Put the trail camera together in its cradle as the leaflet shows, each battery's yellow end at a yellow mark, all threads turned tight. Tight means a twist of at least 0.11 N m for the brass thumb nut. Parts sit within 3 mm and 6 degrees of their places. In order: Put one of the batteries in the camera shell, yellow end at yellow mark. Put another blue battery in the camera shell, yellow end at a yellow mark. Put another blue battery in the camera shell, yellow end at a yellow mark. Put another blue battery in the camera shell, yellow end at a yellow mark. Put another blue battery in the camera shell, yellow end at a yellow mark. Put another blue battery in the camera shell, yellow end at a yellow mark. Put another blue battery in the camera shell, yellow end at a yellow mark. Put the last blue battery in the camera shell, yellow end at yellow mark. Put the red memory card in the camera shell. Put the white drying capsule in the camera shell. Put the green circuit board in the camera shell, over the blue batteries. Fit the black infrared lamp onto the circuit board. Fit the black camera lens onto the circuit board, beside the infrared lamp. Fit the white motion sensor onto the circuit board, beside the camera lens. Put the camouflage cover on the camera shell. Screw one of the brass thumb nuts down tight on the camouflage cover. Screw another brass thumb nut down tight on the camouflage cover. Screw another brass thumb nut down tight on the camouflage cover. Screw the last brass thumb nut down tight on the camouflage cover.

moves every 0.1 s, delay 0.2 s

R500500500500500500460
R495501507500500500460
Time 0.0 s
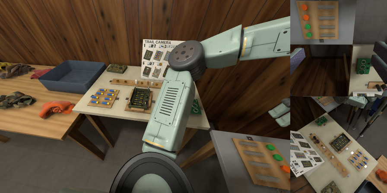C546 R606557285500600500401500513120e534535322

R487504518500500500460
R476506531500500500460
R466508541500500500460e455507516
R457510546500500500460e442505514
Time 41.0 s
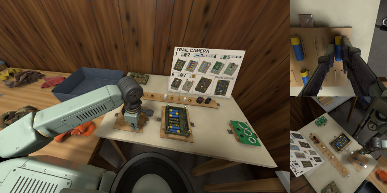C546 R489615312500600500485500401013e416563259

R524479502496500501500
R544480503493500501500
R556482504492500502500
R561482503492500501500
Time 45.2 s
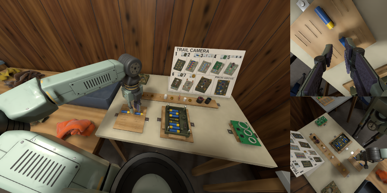C546 R484605331500600495566504575023e423546270

R480507506503472501500
R491508503501485501500
R498507501
R500504500
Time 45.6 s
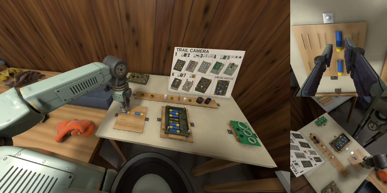C546 R472607335500600500517500599023e421547261

hold
hold
hold
R500506500
R500511500
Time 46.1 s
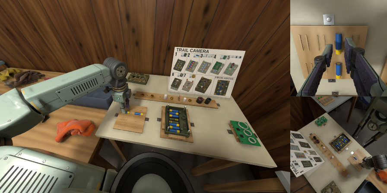C546 R472608335500600500515500599023e421547261

R500514500
R501513500
R501509500
R500505500500500500485
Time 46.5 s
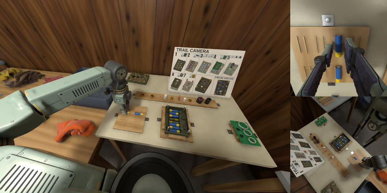C546 R472612335500600500515500599023e420548261

hold
hold
hold
hold
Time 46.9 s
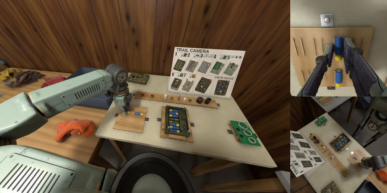C546 R472615335500600500515501599016e420549262

hold
R500498500500501500494
R500491500500504500500
R502481500500510500500
R510470498498527500500
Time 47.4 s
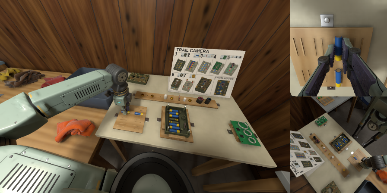C546 R472615335500600500516500599013e420549261

R521464495496544499500e504499518
R534469492495553499500e506504530
R543479490494555498500
R549487489494558497500
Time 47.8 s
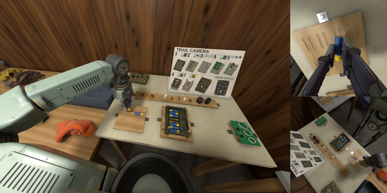C546 R477603334500600498551502586013e421548264

R552493488494558496500
R552497488494556495500e521499545
R551498488494555494500e524499544
R552498488494556492500e528501545
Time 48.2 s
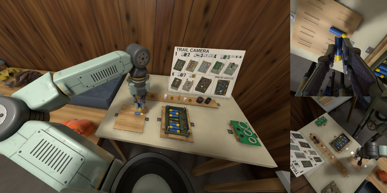C546 R496596330498600490598504519013e426550283

R552499488494557491500e532502545
R551502489494556491500e535506544
R551506489493555489500e537506541
R546517490493554489500e536517539
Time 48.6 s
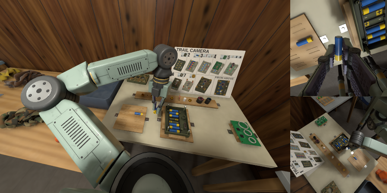C546 R518596325497599483580493441013e437550302

R538525491494552488500e531518531
R524528494495541490500e518518519
R511525497496528492500e507518510
R502517499498513496500e499516504
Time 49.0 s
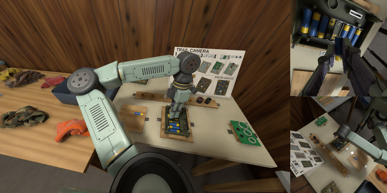C546 R538602321496597477512477403013e452555319

R499510500
R499505501
R500501501501500500500
R500500500
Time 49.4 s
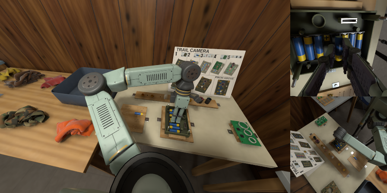C546 R541610320496596474485474405013e454561322

hold
hold
hold
R501502500
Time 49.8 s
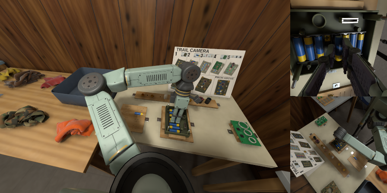C546 R540610320496597475485475404013e454561322

R501504500500501500500
R500506500
R500505500
R500503500500500500510
R500501500500500500504
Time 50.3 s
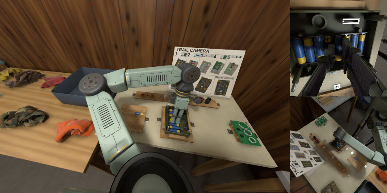C546 R541612320496597475484474405013e454562322

R500499500
R500492500
R496484501501500500500
R481480505503499499500e482481482
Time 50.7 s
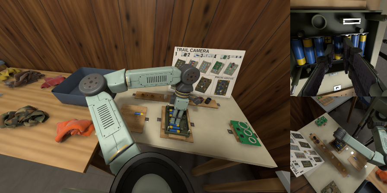C546 R541612320496597475484474405018e454562322

R464482509506499499506e466476467
R451489512508500499500e457490460
R444497514508500499500e454500454
R443501515508500499500e457495447
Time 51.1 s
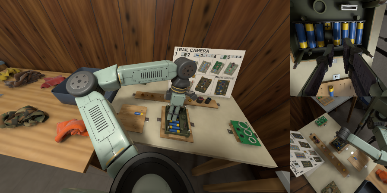C546 R533605322497598479485479403018e447556315

R441501515508500499500e461497444
R444500514508500499500
R448502514507500499500
R462506510505500500500
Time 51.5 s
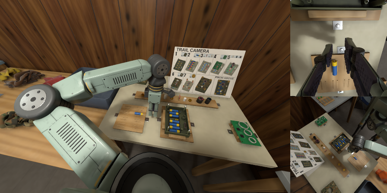C546 R509604328499600491484491402023e429555293

R479509506504500500500
R492509503502500501500
R498507501
hold
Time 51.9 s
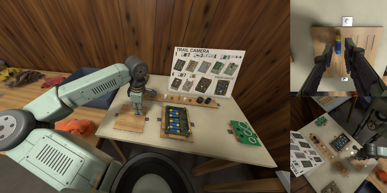C546 R492606332501600500484500401024e421561278

hold
hold
hold
R500506500
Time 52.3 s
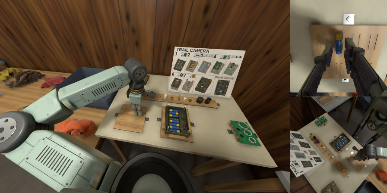C546 R492608332500600500484500401023e421562278

R500511499
R500513499
R500513500
R500509500
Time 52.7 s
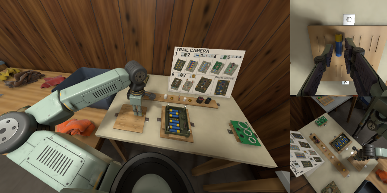C546 R492611332500600500484500401024e421563278

R500505500500500500485
hold
R500501500
hold
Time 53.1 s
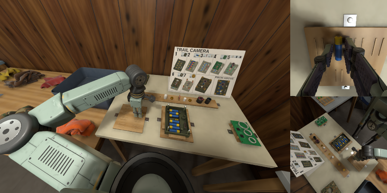C546 R492615332500600500484500401022e420565278

hold
hold
R500499500500500500494
R501492500
R505484499
